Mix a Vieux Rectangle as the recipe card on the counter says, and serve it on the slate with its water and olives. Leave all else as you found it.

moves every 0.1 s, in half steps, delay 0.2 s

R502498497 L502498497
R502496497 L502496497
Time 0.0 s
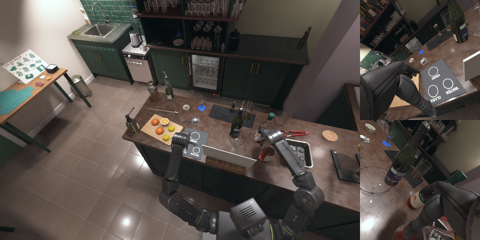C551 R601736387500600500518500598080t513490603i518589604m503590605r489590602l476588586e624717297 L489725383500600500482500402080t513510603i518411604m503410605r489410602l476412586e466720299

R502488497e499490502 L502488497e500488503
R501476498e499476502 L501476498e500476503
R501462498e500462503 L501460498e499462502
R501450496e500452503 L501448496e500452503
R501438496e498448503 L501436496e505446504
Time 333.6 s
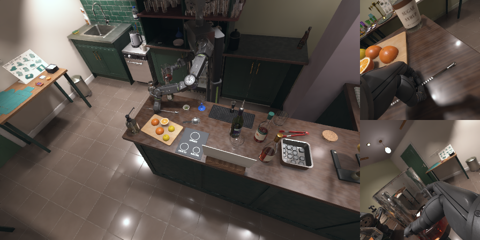C551 R442747590468516407405498532080t512491603i517591603m502590606r488589603l477588585e515754687 L414785506487595529526475593000t514469591i516454592m505463563r492466556l482467551e500716512

Lt501495497i501504497m500500497l501500498
Lt500498499i500502498m500500497r500500498l500500498
Lt499499500r500500498l500500498
L502502504t500498500i500503498r500499498
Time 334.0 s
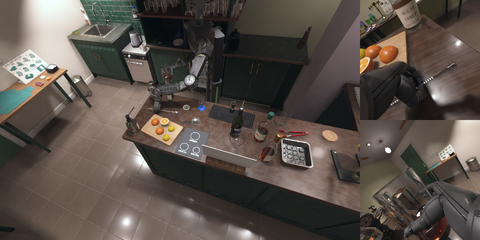C551 R442747590468516407405498532080t512491603i517591603m502590606r488589603l477588585e515754687 L414785507487595529526475593000t516467589i517455591m505463559r492466553l483467548e499716512

hold
Lt501496499i501504498m500500499r500499499l500499499
hold
Lt501495498i501505498m500500499r500499498l500499499
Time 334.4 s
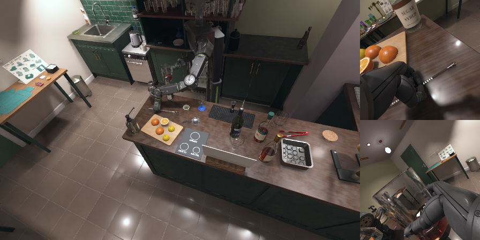C551 R442747590468516407405498532080t512491603i517591603m502590606r488589603l477588585e515754687 L414785507487595529526475593000t515468590i516455591m506463557r492466551l482467547e499716512

Lt500494497i500506497m500500499l500499499
L502504504
Lt501492497i501507496m500499498r500500499l500500499
hold
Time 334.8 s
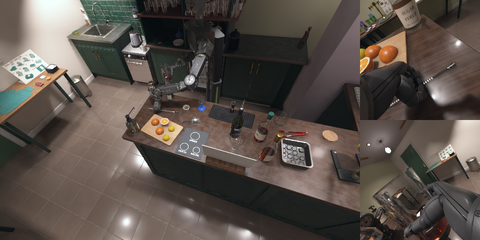C551 R442747590468516406405498532080t512491603i517591603m502590606r488589603l477588585e514754687 L414785507487595530526474593000t515468590i516455591m506463556r492465549l482466545e499716512

Lt501491496i501508495m500499498r500499498l500500498
Ri500474504
hold
L500502503t499494498i495506496
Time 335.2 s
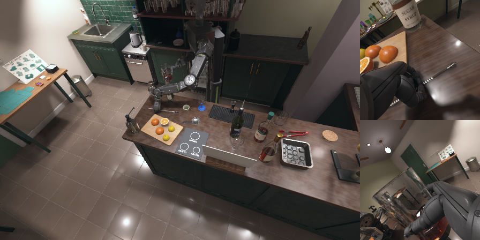C551 R442747590468516406405498532080t512491603i517591603m502590606r488589603l477588585e514754687 L414785507487595529526475593000t516468590i520455592m506462554r492464548l482466544e499716512

Lt499499500i496502499r500501501l500500501
Lt500501500i498499500m500500501
Li501498500
Lt501502500i501497500
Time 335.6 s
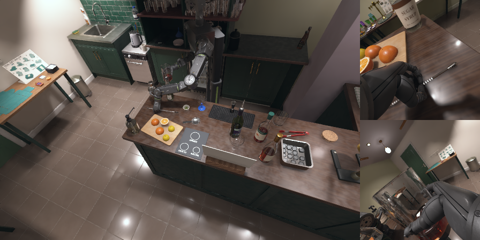C551 R442747590468516407405498532080t512491603i517591603m502590606r488589603l477588585e514754687 L414785507487595530526474593000t515469590i518455591m506462554r492464548l481465543e499716512

hold
Li500496501m500501502r500500502l500500501
Li500495502
Li499495502
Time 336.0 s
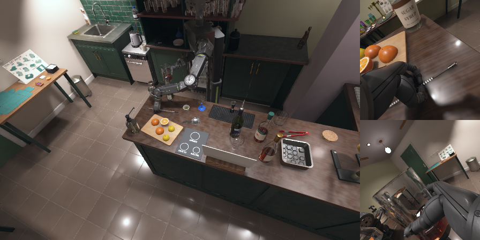C551 R442747590468516407405498532080t512491603i517591603m502590606r488589603l477588585e515754687 L414785507487595530526474593000t516470590i519454590m506462555r492465548l481465544e499716512

Lt499499500i499495502
Li499495502
hold
Li499496502
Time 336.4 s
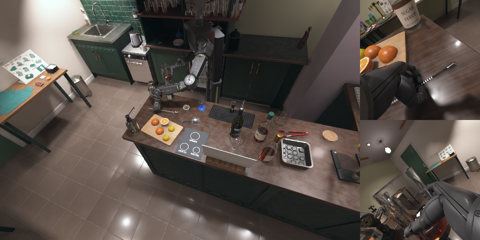C551 R442747590468516406405498532080t512491603i517591603m502590606r488589603l477588585e515754687 L414785507487595529526475593000t516470590i518452591m506463556r492465550l481465545e499716512

hold
hold
Li500496502
hold
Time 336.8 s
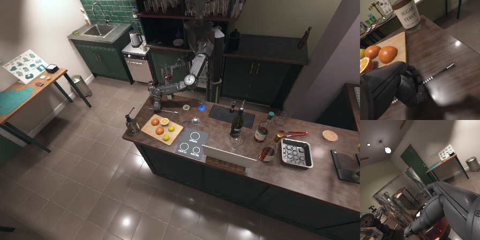C551 R442747590468516406405498532080t512491603i517591603m502590606r488589603l477588585e515754687 L414785507487595529526475593000t515470590i518451591m506463556r492465550l481465545e499716512

hold
Ri500473504 Li500496502
L504506501i500496502
Lt500496501i498503501m500500506r500501505l501502505
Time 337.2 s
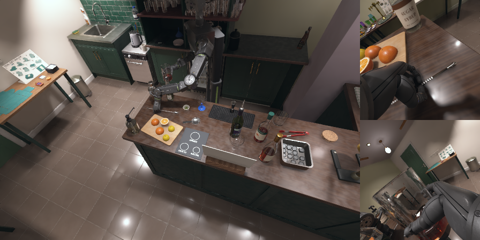C551 R442747590468516406405498532080t512491603i517591603m502590606r488589603l477588585e515754687 L414785507487595529526475593000t515470590i518451591m506463556r492465550l481465545e499716512

Li498504501
hold
Lt499501500i499500500
Lt500496497i500502498
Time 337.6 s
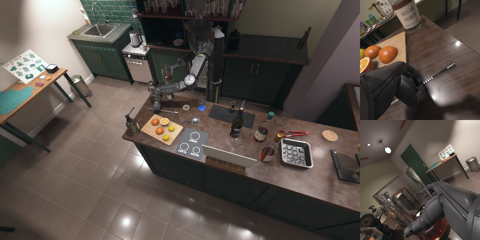C551 R442747590468516406405498532080t512491603i517591603m502590606r488589603l477588585e514754687 L414785507487595529526475593000t515467591i516454592m506463562r492466555l482467549e499716512

Lt501492495i501506496m500500497r500500497l500500498
Lt501489494i501508495l501500498
Lt501494497i501505497
Lt500498500i500502499m500500497r500500498l501500498
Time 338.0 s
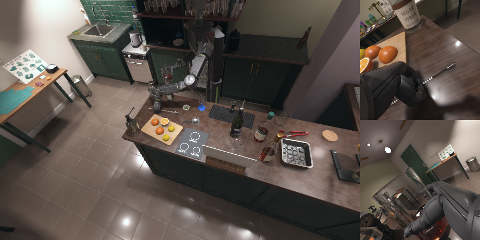C551 R442747590468516406405498532080t512491603i517591603m502590606r488589603l477588585e515754687 L414785507487595529526475593000t515466589i516454591m506463561r492466554l482467549e499716512

hold
Lt500497499i500503499l500499499
hold
hold
